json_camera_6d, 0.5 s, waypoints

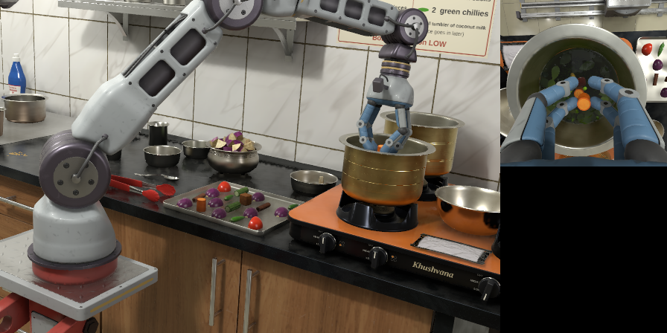R 274 -40 1301, -17 98 9, -84 -19 50, 14, tips 18 -15 147, 18 15 147, -18 17 147, -18 -16 147. Camera 509, 6 -96 -27
{"arm": {"position": [0.274, -0.040, 1.301], "rotation": [-0.509, -0.010, -0.860, -0.843, -0.194, 0.501], "gripper": 0.014, "thumb": [0.018, -0.015, 0.147], "index": [0.018, 0.015, 0.147], "middle": [-0.018, 0.017, 0.147], "ring": [-0.018, -0.016, 0.147]}}

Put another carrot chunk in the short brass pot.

{"arm": {"position": [0.280, -0.014, 1.301], "rotation": [-0.510, -0.009, -0.860, -0.844, -0.188, 0.502], "gripper": 0.014, "thumb": [0.018, -0.015, 0.148], "index": [0.018, 0.015, 0.147], "middle": [-0.018, 0.003, 0.142], "ring": [-0.018, -0.001, 0.142]}}
